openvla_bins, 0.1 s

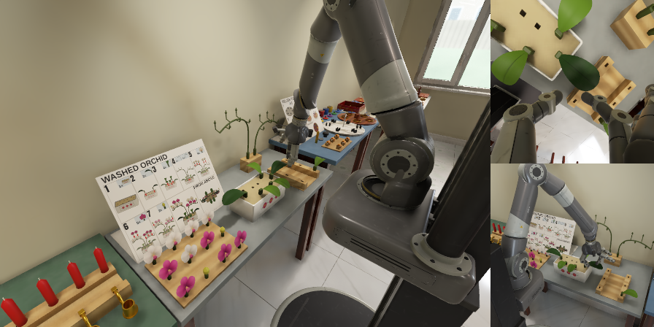R 199 -23 1047, -10 80 59, 5 -59 81, 33, tips 0 -30 176, 30 125 156, 0 27 178, -30 125 157. Base. Camera 642, 3 -88 -48

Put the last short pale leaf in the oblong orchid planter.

138 126 138 130 116 123 56 128 128 128 128 128 128 128 128 128 128 128 128 128 128 128
